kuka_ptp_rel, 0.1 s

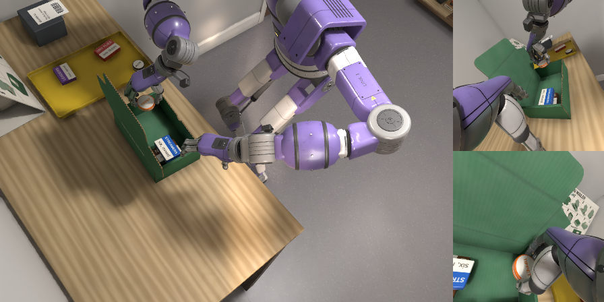R joints 99 13 -83 104 36 -104 97, 507 35 122, 0 0 -100, 96 -28 0, 47, tips 16 16 124, 21 78 125, 4 78 125, -13 72 121. L joints 44 94 -30 119 115 -34 -40, 430 291 154, 11 -13 -99, -65 74 -17, 96, tips 15 13 123, 21 -102 125, 4 -107 125, -13 -107 122. Torso joints 407. Base. Camera 758 765 1201, -32 -39 -87, -88 45 13

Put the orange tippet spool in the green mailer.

R: PTP_REL {A1 0.03, A2 -3.73, A3 -0.33, A4 -3.17, A5 -0.35, A6 0.34, A7 -0.04}
R: GRIP(32.2)
R: SET_thumb({thumb_x -1.5, thumb_y 0.0, thumb_z 0.0})
L: PTP_REL {A1 -0.05, A2 -0.05, A3 -0.04, A4 -0.03, A5 -0.04, A6 0.03, A7 -0.03}
